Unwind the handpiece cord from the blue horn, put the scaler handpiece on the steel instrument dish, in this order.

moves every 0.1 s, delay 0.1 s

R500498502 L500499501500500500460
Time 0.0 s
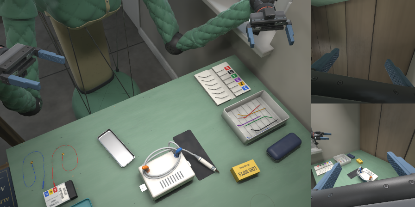C556 R438621359596507474477475406110e361734410 L600639406494507400598483493110e532729504

L493502495501502499460
L483507486503504498460
R500499501 L471513475506506498460
L464516469507508497460
L459518465508509496480
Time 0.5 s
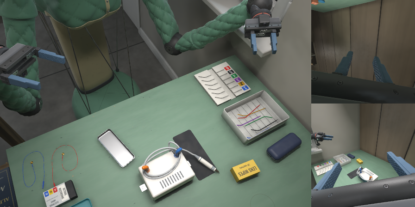C556 R438621359596507474477475406110e361734410 L590644396486515402597480484029e531729502

L459518465508510496500
L458519464509510496500
L459519464509510496500
L459519464509510496500
L460519465508509497500
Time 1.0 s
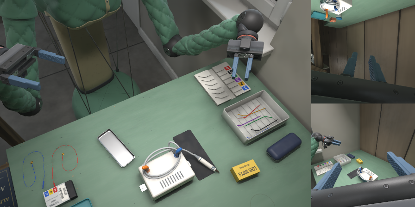C556 R438621358596507474477475406110e361734410 L569655377472531409591477464028e530727496

L461519466508509497500
L461521465508510496500
L463522466509510495500
L465523467510511495500
L466523467511512495500
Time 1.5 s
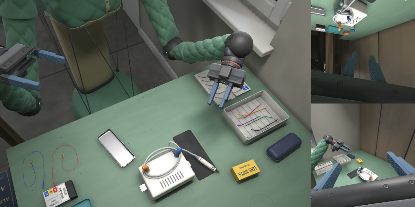C556 R438621358596507474477475406110e361734410 L549667358460547421581478445028e529723487

L468524468512513495500
L469525469512514495500
L470525469512514494500
L470526468513514494500
L472526469513514494500
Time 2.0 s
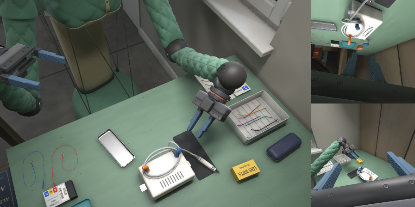C556 R438621358596507474477475406110e361734410 L533681340449566446563486424028e532712473

L472527469512514494500
L473526469512514494500
L476523472511512495500
L481518478509510496500
L488511488505506497500
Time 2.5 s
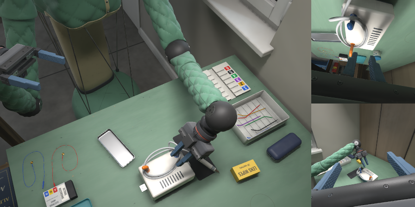C556 R438621358596507474477475406110e361734410 L519695323446580475541500409028e530697455

L494502496
L500499501
L501498502500500500500
hold
hold
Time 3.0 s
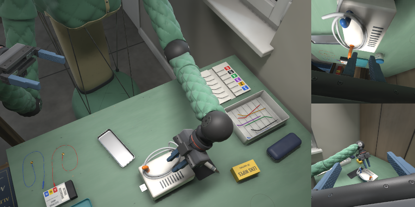C556 R438621359596507474477475406110e361734410 L519696323446581476540500408028e529695453

L494502499500501499500
L485509496500504498500
L478515494501506497500
L476519494501506497500
R500498502 L481519495501505497500
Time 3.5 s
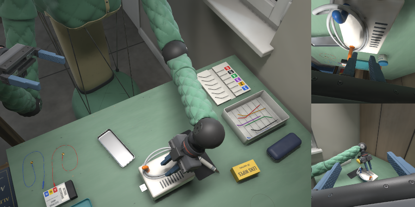C556 R438621358596507474477475406110e361734410 L511702320447583481534500406028e525694451

L489519498
L494518500
L497518501
L498513500
hold
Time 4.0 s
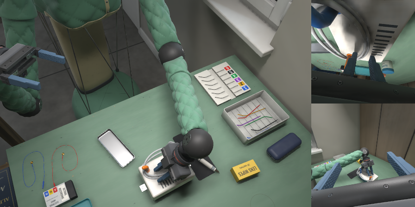C556 R438621359596507474477475406110e361734409 L508712319448584483532500405028e523696451

hold
L500498502500500500472
hold
hold
hold
hold
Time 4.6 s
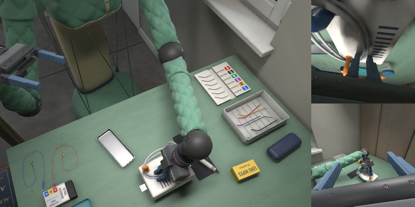C556 R438621359596507474477475406110e361734409 L507712319448584483532500405009e523696451

hold
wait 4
L500497502
L500496503
hold
hold
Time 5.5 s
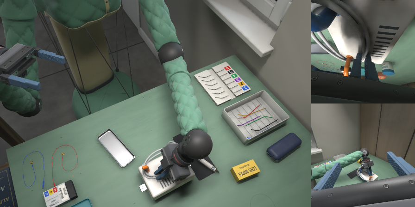C556 R438621359596507474477475406110e361734409 L507711319448584483532500405009e523697451

hold
L494489501
L488480500
L483475499
L481476499
L479476500e494491490
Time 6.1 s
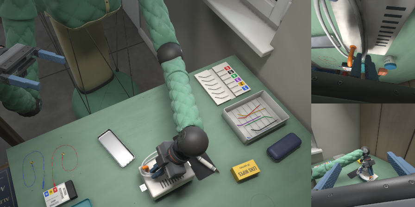C556 R438621359596507474477475406110e361734409 L501703319448584483532500405009e520695449

L479479503e501491494
L480484509e508496501
L482489516e507503506
L487493522
R500498502 L492492524
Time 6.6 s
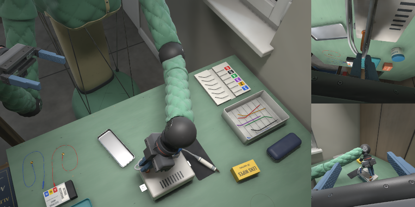C556 R438621359596507474477475406110e361734409 L493697324449584483532500405009e523697452

L505489523
L517486520
L529482518e523493507
L536479516e536484508
R500498502 L539476517e545478511
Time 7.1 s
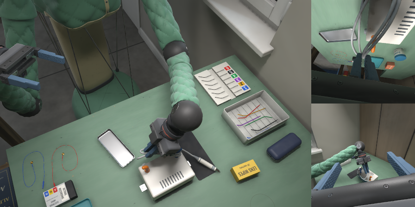C556 R438621359596507474477475406110e361734409 L502690333448584482532500405009e533697458

L537476521e547478515
L527484530498499499500e546487525
L518495538497497498500e538501535
R500498502 L507508542496495496500e523516540
L499517541495493494500
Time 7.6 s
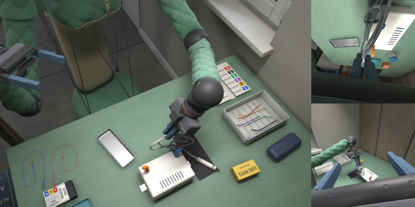C556 R438621359596507474477475406110e361734410 L514687351454585476537494407009e554695474

R500499501 L492528537493491492500
L490535531492490491500
L491540522492489490500
L494541515492488489500e486532532
L496538509493489490500
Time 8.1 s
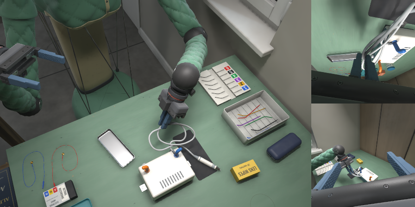C556 R438621359596507474477475406110e361734410 L511704363473587459550476417009e553712495

L498528505494492492500
L500516502496495495500
L500505502
hold
hold
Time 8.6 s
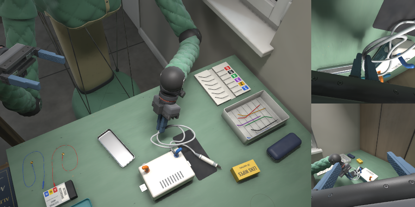C556 R438621359596507474477475406110e361734410 L510712364482586452554468422009e550717501

hold
hold
L500498501500500500521
hold
hold
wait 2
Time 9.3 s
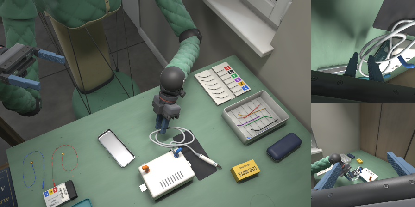C556 R438621359596507474477475406110e361734410 L510712364482586452554468422030e550717501

hold
L500495503500501499500
L498483506501504497500
L497471508503507495500
L500466506505511493500
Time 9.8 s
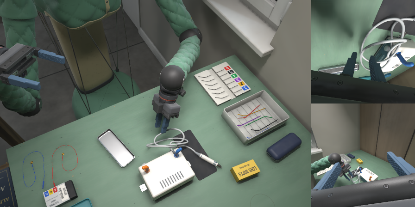C556 R438621359596507474477475406110e361734410 L510708365483587454550467420030e552714498

L504470502506514492500
L510475498506516491500
L514481495507516491504e518467476
L519487491507516491500e517467478
L523491488507516491500e515468478
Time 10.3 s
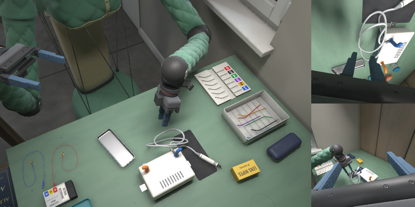C556 R438621359596507474477475406110e361734410 L514696364487594468524471407034e561698487

L527497486506516491500e512471481
L530501485506516491500e511472482
L531502484506515491500e509472482
L531503484506515491500
L531502483506516491500
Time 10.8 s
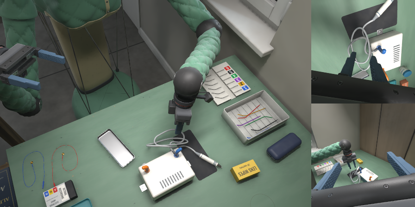C556 R438621359596507474477475406110e361734410 L528696355495598481493481402034e567684478

L531502483506516490500
L531501484506515490500
L531501484506515491500
L531501484506516491500
L530501484505515491500
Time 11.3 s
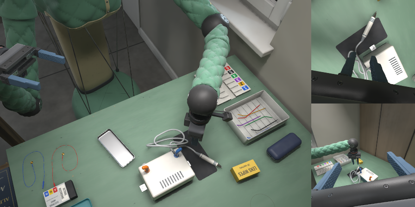C556 R438621359596507474477475406110e361734410 L545698346507599493463496407034e569670469

L525501487504513492500e498478483
L518500491503509494500
L509499496502505497500
L503498500
hold
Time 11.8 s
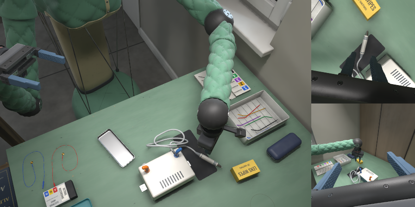C556 R438621359596507474477475406110e361734410 L554699341516599497448506415034e569664465

hold
L505513499
L509528496
L513542495
L514542494
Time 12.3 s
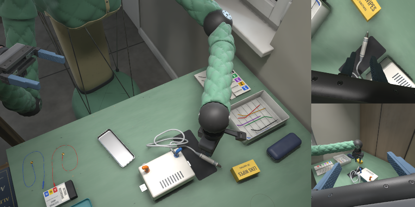C556 R438621359596507474477475406110e361734410 L556707339516599497448506415034e568667465

L511539496e489511495
R500498502 L506530498e491508495
L503522501e492507496
L501520502e492508497
L500512502
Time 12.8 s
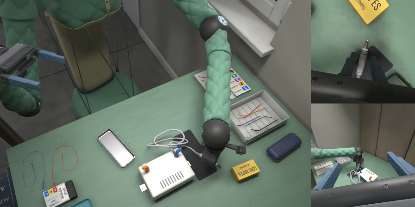C556 R438621359596507474477475406110e361734410 L561724338516599498448506415034e565672466

hold
hold
L500498502499499500466
hold
L500499502500500500500
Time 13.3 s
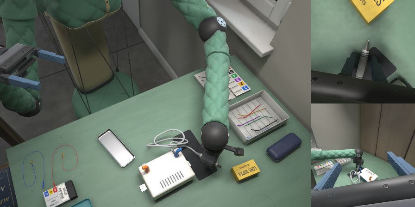C556 R438621359596507474477475406110e361734409 L561727338517599497449506414020e565673466

L500498501
hold
hold
L500483503
L499467505
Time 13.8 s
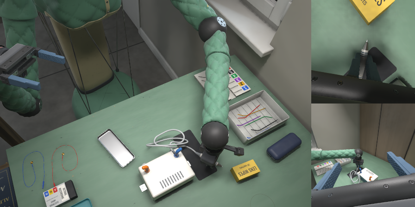C556 R438621358596507474477475406110e361734409 L561725338517599497449506414014e565672466

L492454509499501501500
L482453514498502501500
L469458514498504502500e505493502
L457466511498505503500e500496498
L450471509497505503500
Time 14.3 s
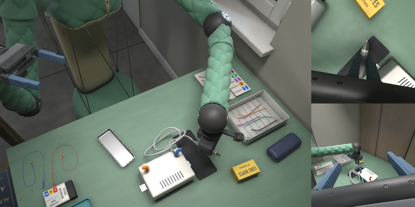C556 R438621359596507474477475406110e361734410 L551706343515599493445503417014e570668469

L447472509497505503500
L447476509497506503500
L445483507497506503500
L443492505498506503500
L443500503498506502500e481509485
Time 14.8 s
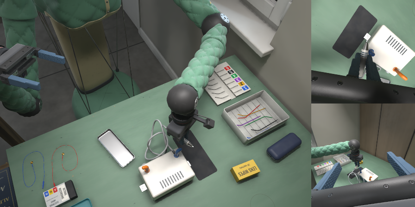C556 R438621359596507474477475406110e361734409 L524695346510599487437495422014e566672466

L442508502498506502500e479511485
L443511502498505502500e477513486
L443514504498505503500e475517488
L446516506498505502500e477517491
L448522511498505502500e478519494
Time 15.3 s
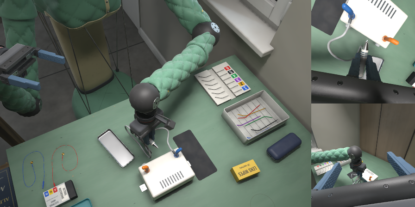C556 R438621358596507474477475406110e361734410 L494700347505598483430491429014e555679460

L452523513498504501500
L460522514498503501500
L470516511499503501500
L484508507
L494501503
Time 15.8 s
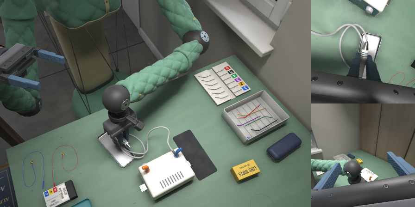C556 R438621359596507474477475406110e361734410 L474711352502598480426488434014e548687460

hold
hold
L496499498500503500500
L491499493500507500500
L485499489500511500500
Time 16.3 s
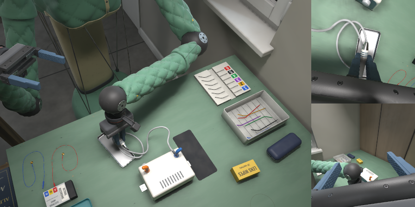C556 R438621359596507474477475406110e361734410 L471712351501598480423488438014e547686459

L484499487499512500500
L486500488499510500500
L489499492500508500500
L494499496500505500500
hold
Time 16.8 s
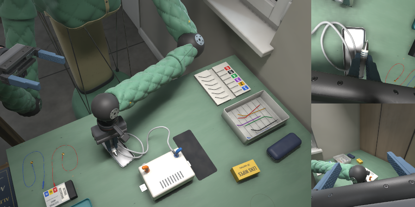C556 R438621358596507474477475406110e361734410 L465712345498598480414488451014e543684454

hold
hold
L499501501500495500500
L499504501500491500500
L499507501500487500500e492506498
L501508500500485500500e492506499
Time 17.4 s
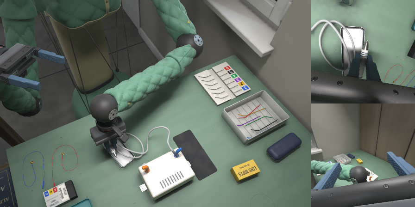C556 R438621359596507474477475406110e361734410 L465714345499598480418488444014e541685454

L501509501500486500500
L502509502499491500500
L503512505
L505514506
L504510504
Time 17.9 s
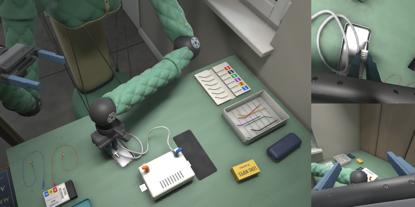C556 R438621359596507474477475406110e361734410 L466720346503598480428488431014e540689456

hold
L499499501
hold
L500499502
L501503507
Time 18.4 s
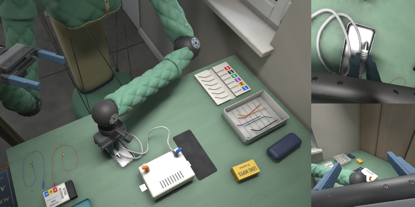C556 R438621358596507474477475406110e361734410 L466722346503598480428488432014e540690457

L502507512
L502508515
L502507514
L501505509
hold
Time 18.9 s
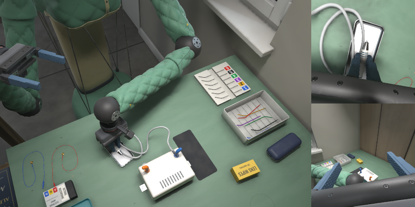C556 R438621359596507474477475406110e361734410 L467725351502598479428487432014e542693461

hold
hold
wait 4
L501503502500500500520
hold
hold
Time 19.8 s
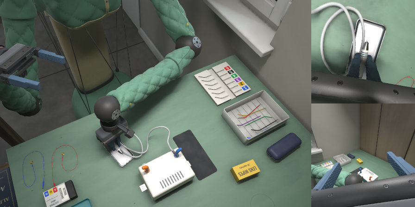C556 R438621359596507474477475406110e361734410 L467725352502598480428487431018e542693461

hold
hold
L501504501
hold
hold
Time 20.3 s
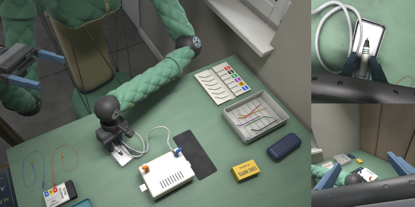C556 R438621359596507474477475406110e361734410 L467725352502598480428488431034e542693461

hold
hold
hold
hold
hold
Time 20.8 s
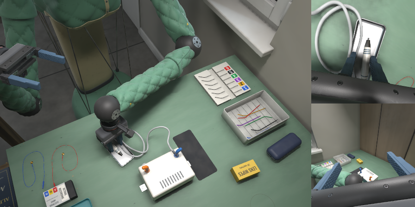C556 R438621359596507474477475406110e361734410 L467725352503598480428488431034e542693461

L502492502
L503480503500500500540e505491495
L506466504498500499540
L508457505497500497540
L511453506495500496540
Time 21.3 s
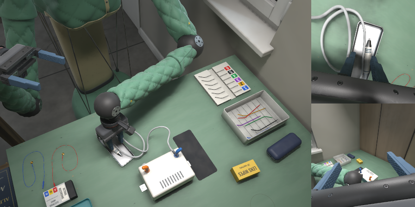C556 R438621358596507474477475406110e361734409 L469714353504598478428488432068e546688459

L512456506495499495540
L512464505496499495536e511482496
L509472504497499497500e509484496
L505484503498500498500e505491497
hold
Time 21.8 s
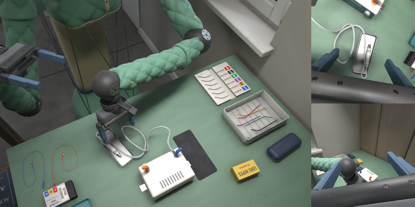C556 R438621359596507474477475406110e361734409 L474698355511595472428488431110e551680458

hold
hold
hold
hold
hold
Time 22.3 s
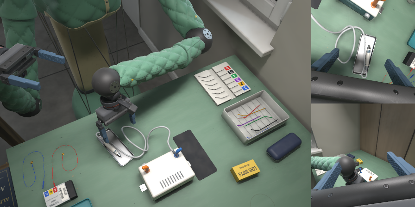C556 R438621359596507474477475406110e361734409 L474697355511595472428488432110e551680458

hold
hold
hold
hold
